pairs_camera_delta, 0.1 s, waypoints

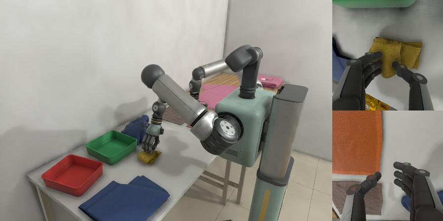R 177 54 1506, -1 91 42, -49 36 -79, 29, tips 0 -24 145, 23 22 146, 0 22 146, -23 22 146. L -83 214 1250, -20 97 11, 52 1 85, 22, tips 0 19 144, 23 -21 146, 0 -20 147, -23 -21 146. Base. Camera 764, 0 -91 -41

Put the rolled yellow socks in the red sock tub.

R: position x=+0 y=+0 z=+0 grip=-1 thumb thumb_x=+0 thumb_y=+0 thumb_z=+0 index index_x=+0 index_y=-1 index_z=+0 middle middle_x=+0 middle_y=+0 middle_z=+0 ring ring_x=+0 ring_y=-1 ring_z=+0 | L: position x=+1 y=-11 z=-3 rotation rx=+1.5 ry=+0.6 rz=-1.3 grip=+5 thumb thumb_x=+0 thumb_y=+6 thumb_z=+1 index index_x=+0 index_y=-3 index_z=+1 middle middle_x=+0 middle_y=-3 middle_z=+0 ring ring_x=+0 ring_y=-2 ring_z=+0 | base forward=+0 left=+0 turn_left=+0.0
